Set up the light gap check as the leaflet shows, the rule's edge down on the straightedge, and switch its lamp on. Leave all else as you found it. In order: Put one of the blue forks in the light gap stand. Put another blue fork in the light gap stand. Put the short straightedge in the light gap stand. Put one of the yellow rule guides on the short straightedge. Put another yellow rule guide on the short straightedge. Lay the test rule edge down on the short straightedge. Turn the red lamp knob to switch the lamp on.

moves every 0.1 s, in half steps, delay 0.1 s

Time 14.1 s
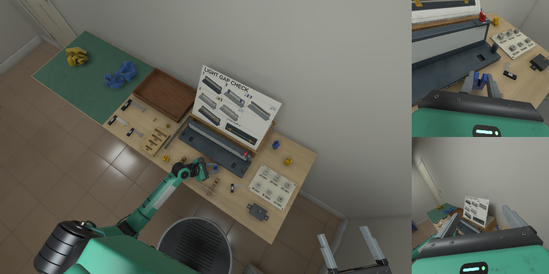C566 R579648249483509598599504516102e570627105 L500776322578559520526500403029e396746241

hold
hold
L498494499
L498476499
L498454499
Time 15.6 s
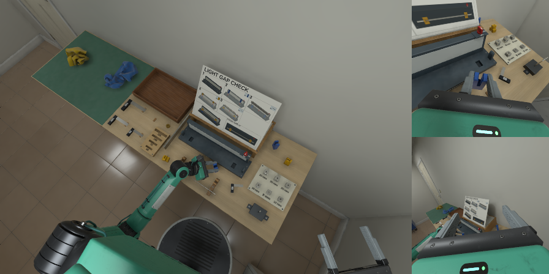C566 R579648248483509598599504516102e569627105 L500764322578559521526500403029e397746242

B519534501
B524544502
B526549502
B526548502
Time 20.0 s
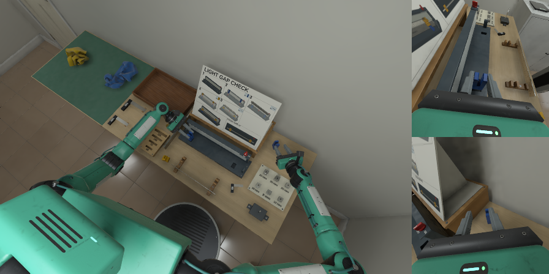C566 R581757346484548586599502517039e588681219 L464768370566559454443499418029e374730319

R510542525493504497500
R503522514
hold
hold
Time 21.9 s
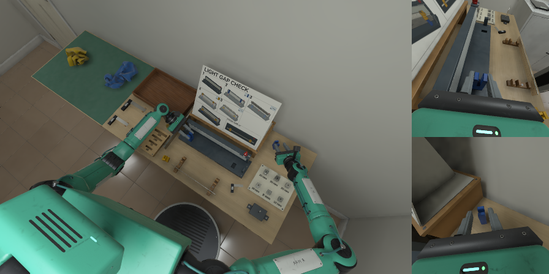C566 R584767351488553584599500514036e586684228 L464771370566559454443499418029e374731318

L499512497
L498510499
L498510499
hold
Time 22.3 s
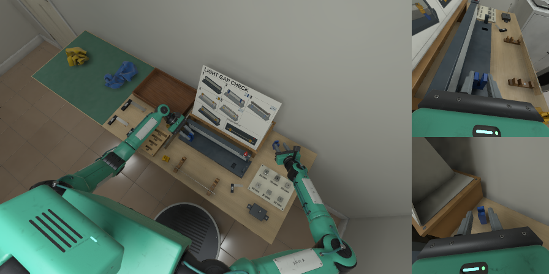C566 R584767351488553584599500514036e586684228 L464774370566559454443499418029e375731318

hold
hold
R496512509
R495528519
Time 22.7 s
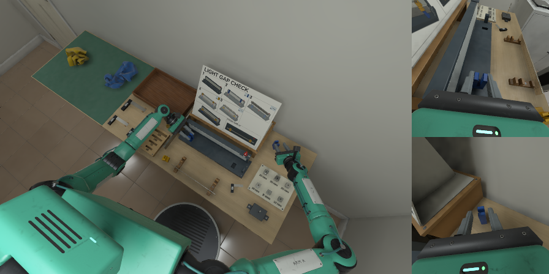C566 R584767351488553584599500514036e586684228 L464775370566559454443499418029e375731318

R493538525501502498500
R494536528
R493534523
R497524520
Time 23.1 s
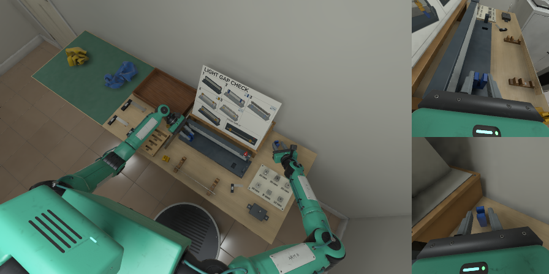C566 R583774356489553584599500513036e581691234 L464775370566559454443499418029e375731318

R497518514
R496512509
hold
R497500501
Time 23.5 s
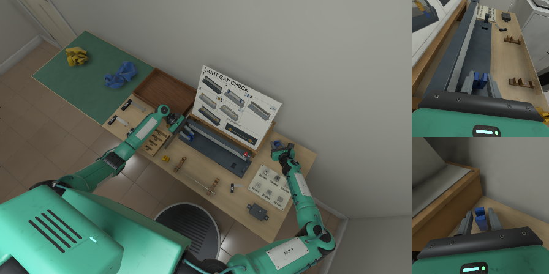C566 R583779360489553584599499513036e578696238 L464775370566559454443499418029e375731318

hold
R498498499500500500464
hold
hold
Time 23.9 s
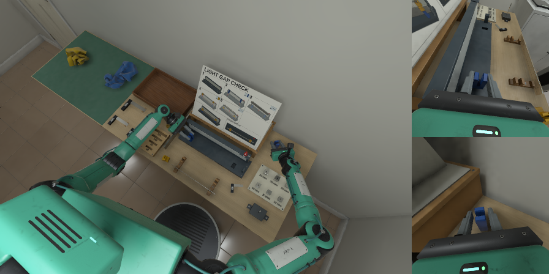C566 R583779360489553584599500513024e578696238 L464775370566559454443499418029e375731318

hold
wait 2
R497480497 L498500499501500498517
R491460495500502500500
R478440485500504500500
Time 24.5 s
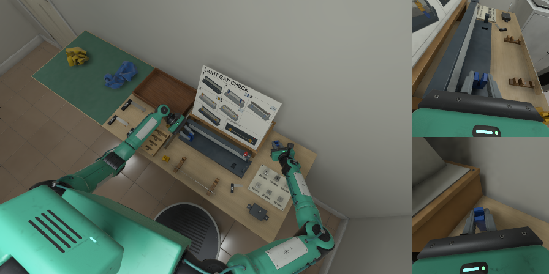C566 R583778360490553584599500513020e578695238 L464775370567559454443499418029e375731318

R464432471500508500500 L496496499
R452420462500510500500 L489484502
R446414458500512500500e526458450 L481470505
R440412455500512500500e519468450 L475458503504496500500
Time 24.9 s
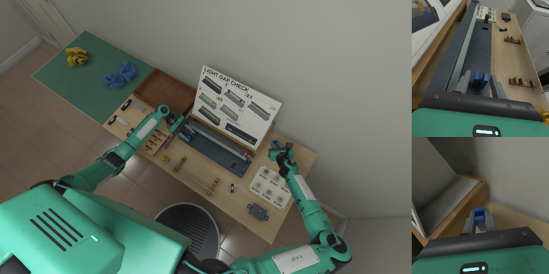C566 R575762354495553584600499506020e586683227 L463773371567558454443500418046e374730319

R436418454500514500500e514476454 L476456495509490499496
R428426453502518501500e510482463 L476458478515482499500
R422434453502520501500e504494474 L479458466520476497500
R415448452500524500500e496516483 L476468467522472498500
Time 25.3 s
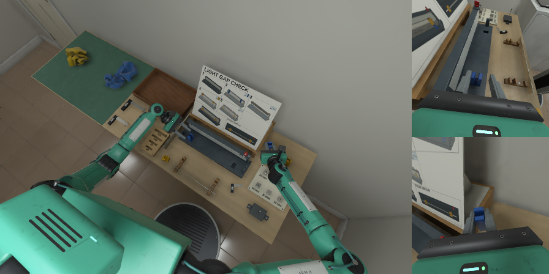C566 R562746344505553584600500494020e589679217 L458764369571562465451507413042e363734310

R411460453500528500500e489532502 L476478478522470500495
R406482455500532500500e479550522 L472488489520470503500
R406500460501534498500e468568539 L471492497519470505500
R410530467501534498500e455586551 L469494503519468507500
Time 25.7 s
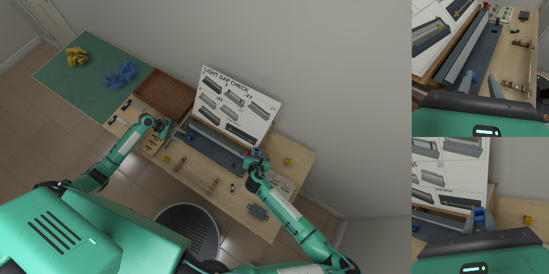C566 R543739334523553581596500473020e585688220 L453760365574566491471521407037e353737297

R418556475500532500500 L467498502516468508496
R437580486500528500500 L467498507516468508500
R454594497500524500500 L469500509513468509500
R469592503500518500500 L472500511510466508500
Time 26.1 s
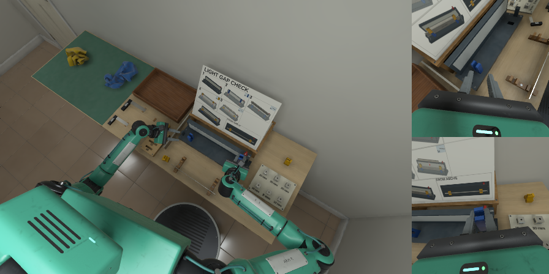C566 R528752330540553574588499453020e572707229 L446760366569570517491531405033e349739287

R479580505500514500500 L473500513506464507497
R486564503500510500500 L478498517502462505500e521512467
R489548502500506500500 L481498521499462504500
R494524500 L487498523496464500500
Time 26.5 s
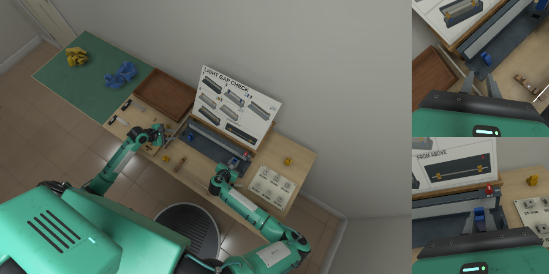C566 R524768332547553570583499444020e564716233 L441760370559572536514534407030e352741279

L491498524494464500497
L497498525491464496500
R501498498 L499498525490464492500
L503498527489466489500
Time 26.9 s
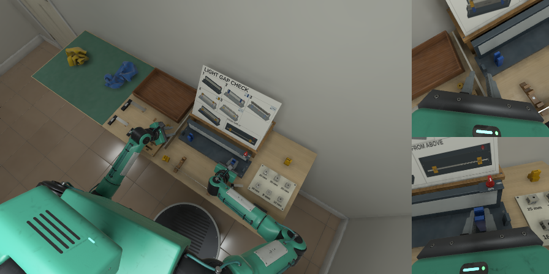C566 R524771332548553570583499444020e563716233 L440760374550574545536530411027e361744276

L504496529488468487500
L506494530489468485500e573508494
L506496530491468484497e592506484
L506496528491468484500e605502478
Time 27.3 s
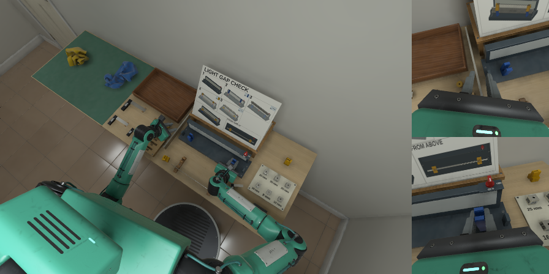C566 R524771332547553570583499444020e563716233 L441759381545573551561517422027e379746273

L506496528493468484500e604494480
L507498526495470485500e583492489
L506500524495472485500
L505506521495480490500
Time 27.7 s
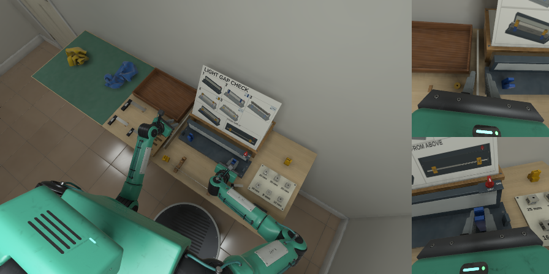C566 R524771332547553570583499444020e563716233 L443759387542571557578505437024e396745270

L504508519498488493500
L501508509
L499502502501496498500
L496498499500498500500
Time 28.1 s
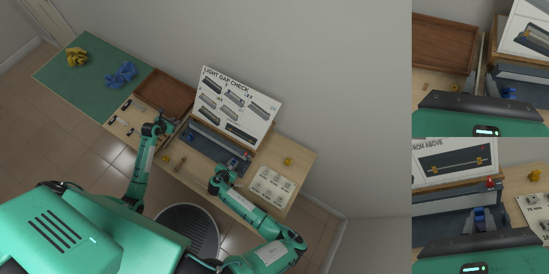C566 R524771332547553570583499444020e563716233 L444761391540570559582500443024e399744270

hold
L498498499
hold
R503500499
R504502500502502501500
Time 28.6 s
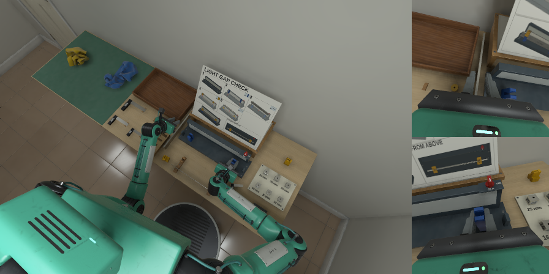C566 R524771332547553570583499444020e563716232 L444761391540570559583500444024e400744270

R503502499
R498502499
R498506499
R498510499
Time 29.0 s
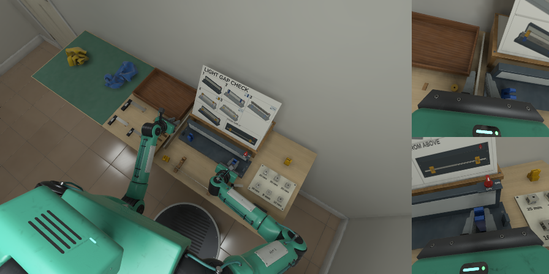C566 R525772332548553570583500444020e563716232 L444761391540570559583500444024e400744270

R499512497
R499512497
R499512497
R498512499
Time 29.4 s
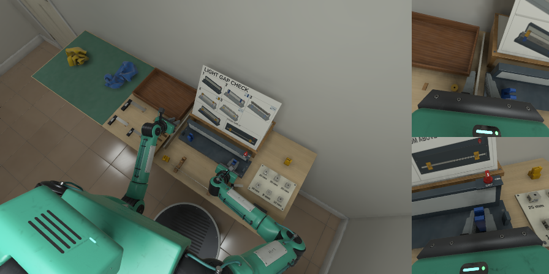C566 R525775332548553570583500444020e562717232 L444761391540570559583500444024e400744270

R498512499
R496508499
R496504499
hold
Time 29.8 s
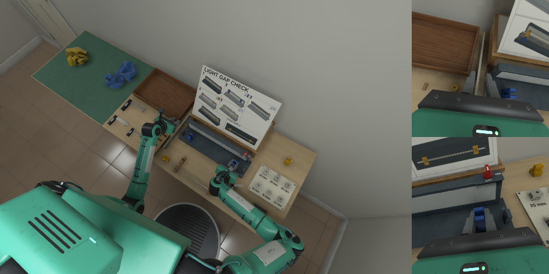C566 R525777332548553570583500444020e562718232 L444761391540570559583500444024e400744270

hold
L494498498499506497500
L491494496495514496500
L485492494491522495500
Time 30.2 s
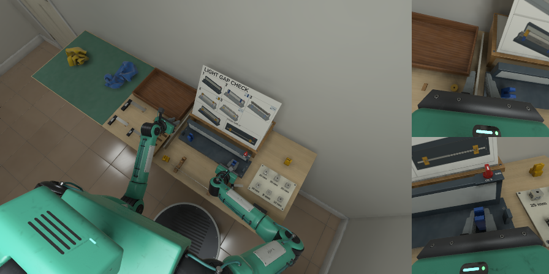C566 R525777332548553570583500444020e561718232 L444761390542570558581499442024e399744270

L484488492490528494500
L482488491488532493500e445500548
R499500497 L483488489486534492500
L482490491484534492500
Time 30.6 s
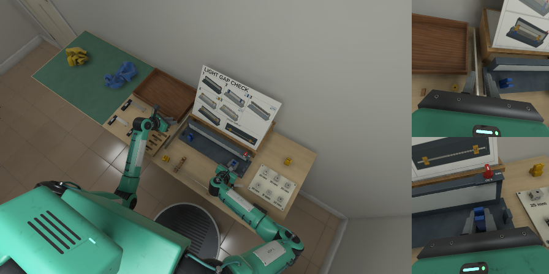C566 R525777332548553570583500444020e561718232 L440759389557572539565489425024e387745280

L485490494485530494500
L496492505485522499500
L511498517488510504500
L524510526492494510500
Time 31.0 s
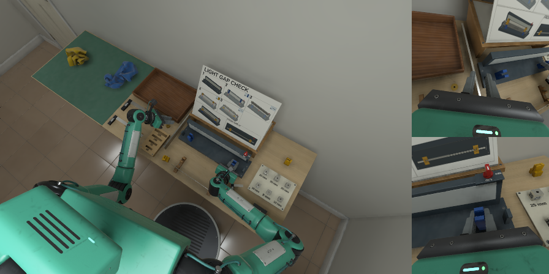C566 R525777332548553570583500444020e561718232 L439758390563575522553480417024e384743291

L532524527497480514500
L531538520501472520500
L520550510502470522500
L508558501501472524500e551502473
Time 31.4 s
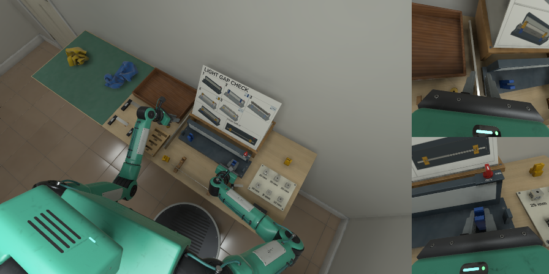C566 R525777332548553570583500444020e562718232 L445764394551581529566485426024e389742292

L503562493500474523500e560500467
L502562490498476523500e562496468
L501556492499478519500e558492473
L501548496499486513500e540494485
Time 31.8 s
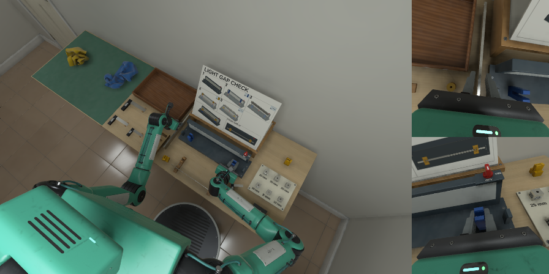C566 R525777332548553570583500444020e562718232 L446778393529588537581498441024e403741285

L502542501499492508500e520496499
L500532504
R498500499498500499500 L500522504
L499510502
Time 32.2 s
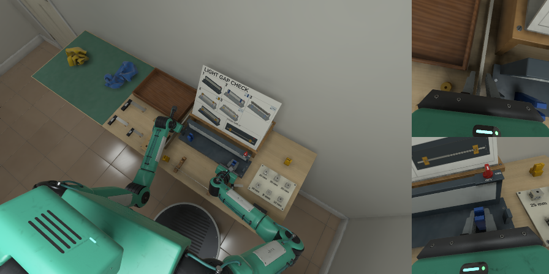C566 R525777332548553570583500444020e562718232 L446785394525590537583501444024e406741284

hold
hold
L498498499500500500476
hold
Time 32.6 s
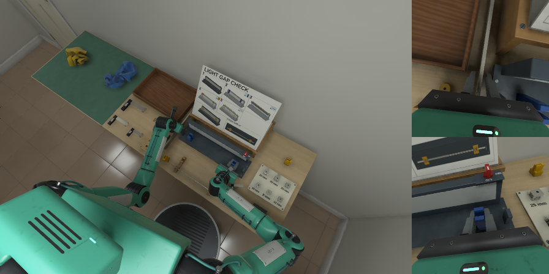C566 R525777332548553570583500444020e562718232 L447786394525590537583501444023e406741285

hold
hold
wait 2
L495498492
L489498485
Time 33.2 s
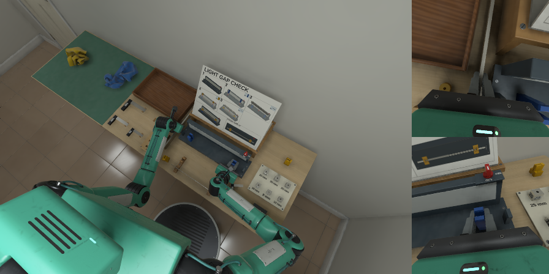C566 R525777332548553570583500444020e562718232 L447786394524590537583501444008e406741285

L483498476
L480498473500500500500
L482498474
L484498479
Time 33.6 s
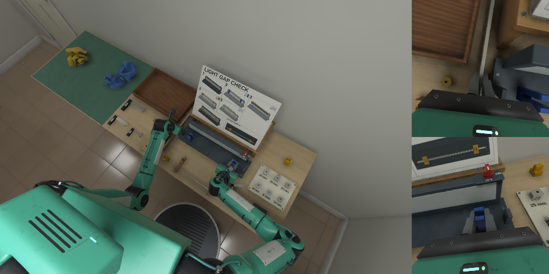C566 R525777332548553570583500444020e562718232 L444786390525589537583501444008e405742281

L491498486
L495498492500500500516
hold
hold
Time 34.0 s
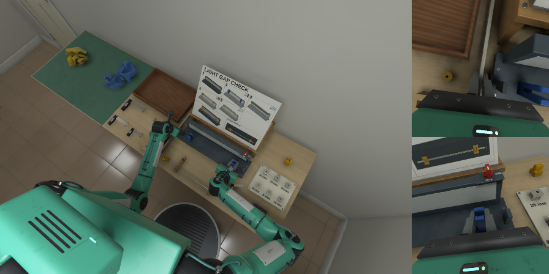C566 R525777332548553570583500444020e562718232 L442786388525589538583501444024e404743278

hold
L500500500
L505498510
L512498520
L517498528e506492534
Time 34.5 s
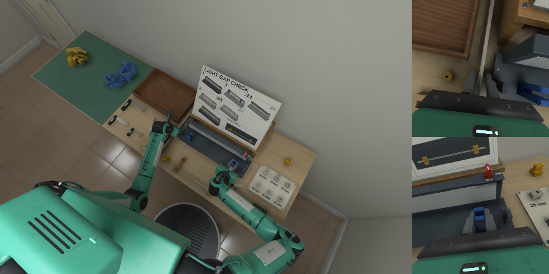C566 R525777332548553570583500444020e561718232 L443786389525589537583501444024e404742278

L518498526
L511498517
L504498506500500500500
hold
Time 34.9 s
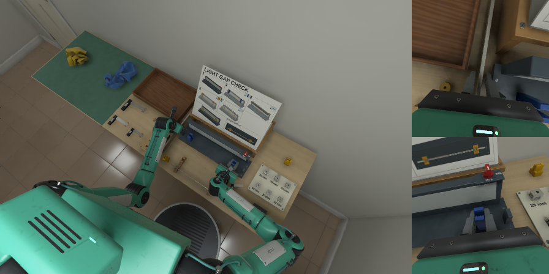C566 R525777332548553570583500444020e562718232 L446786394525589537583501444024e406741284

hold
L498498499500500500476
hold
hold
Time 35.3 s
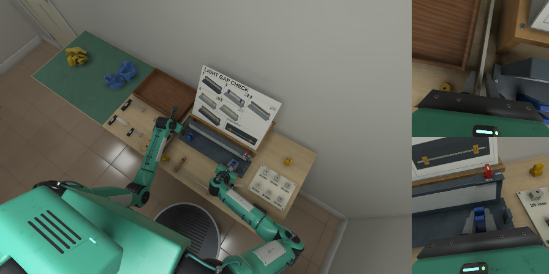C566 R525777332548553570583500444020e561718232 L447786394524590537583501444016e406741284

hold
hold
hold
R499500497500500500516
hold
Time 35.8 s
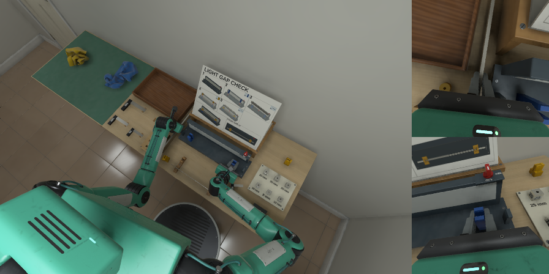C566 R525777332548553570583500444021e562718232 L447786394524590537583501444008e406741284

hold
hold
hold
hold
R495492496 L498488499
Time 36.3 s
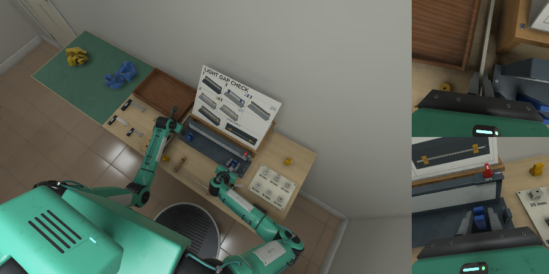C566 R525777332548553570583500444036e562718232 L447786394524590537583501444008e406741284

R490478488 L496472499
R484462475 L488450491
R479448460 L476432480503502499500
R489446444e525480475 L461420468e483508483
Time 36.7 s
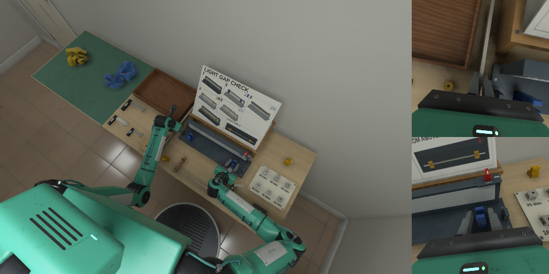C566 R522771327548553570583500444036e563717230 L444779393524590537582501443008e406741283

R510456429 L454416463501504498500e477508482
R530468417 L452418462e478508485
R542476409 L452424462500504500500
R547478405 L450424462
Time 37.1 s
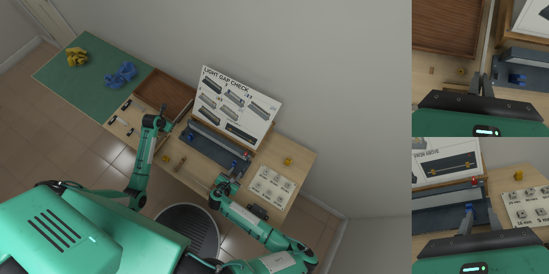C566 R527763311548553570583500444036e572709217 L435763385525590536581500441008e401743279

R547478407 L450422462503502499500
R543480410 L449424461503504499500
R538480418 L449424461e476504501
R531484431 L450426462500506500500
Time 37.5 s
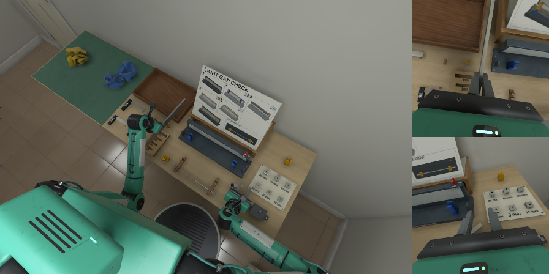C566 R537759292548553570583500444036e579697201 L425748377526590536580501439008e398744277

R525488445 L451426460500508500500
R516492463 L455426455503512499500
L460428448503518499500
R500498494 L472438444500526500500e449506517
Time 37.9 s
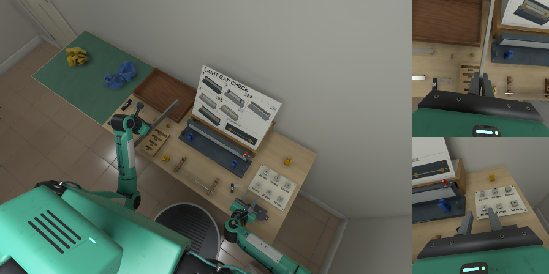C566 R541758284548553570583500444036e582690195 L416734368530590533573501432008e393744279

L488454448500532500500e396504524
L503476452500536500500e383500521
L517494457500538500500e424498509
L531510465500540500500e468500500
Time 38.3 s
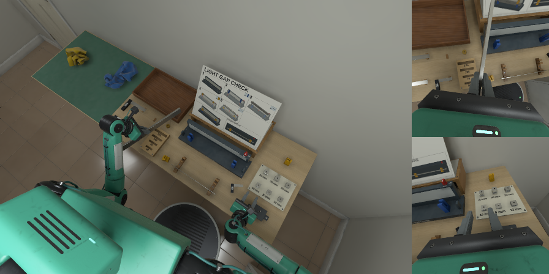C566 R540758284548553570583500444036e582690195 L417729358537590524554501416008e375744282

L541518471500540500500e486502497
L546524475498538499500e492504499
L552526477498536499500
L557528479501536498500e488498510
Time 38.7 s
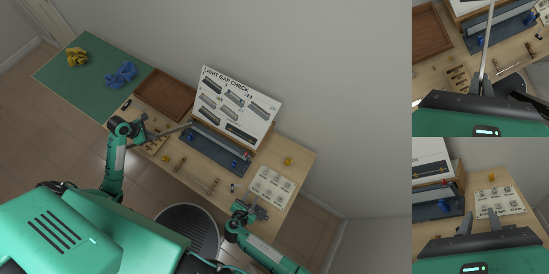C566 R541758284548553570583500443036e582690195 L425734354542590513531500405008e373745281

L561528481501538498500e474492524
L567528483500538500500e480492535
L574528486500536500500e483488549
L580528488501534498500e500488551
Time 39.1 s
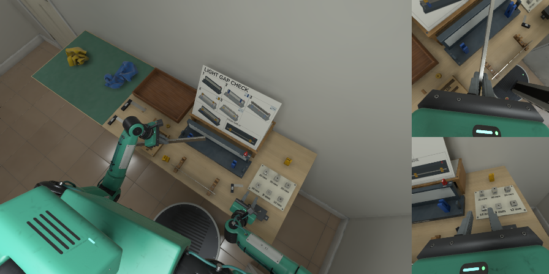C566 R541758284548553570582500443036e582690195 L442743350544590500500500400008e368743288

L581526490501534498500
L582524493501532498500
L585522496499530497500
L584522498498526499500
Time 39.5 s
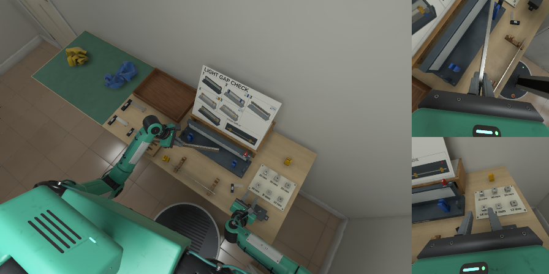C566 R541758284548553570582500443036e582690195 L457749349543590490479500402008e373741295

L586520499501526498500
L585520501501526498500
L585518501501524498500
L583518502501524498500
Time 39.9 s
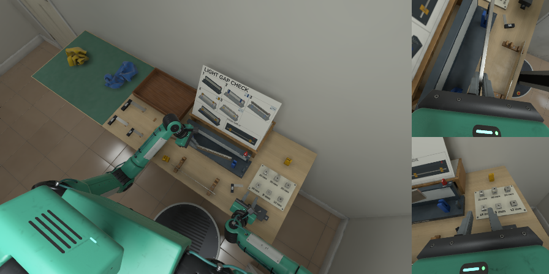C566 R541758284548553570582500443036e582690195 L476756349540590481460499409008e385739302

L578518502501524498500
L566516502501520498500
L549514500501514498500
L528510500
